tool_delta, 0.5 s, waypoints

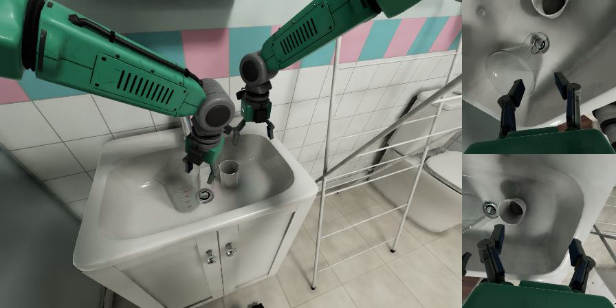R 69 357 469, 0 100 0, 97 0 26, 104. L -84 372 338, -21 97 9, 89 23 -39, 55. Base. Head -15 41. Camera 543, 0 67 75, 100 0 0

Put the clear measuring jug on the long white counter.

R500500500 L501497563500501500500 B500500500
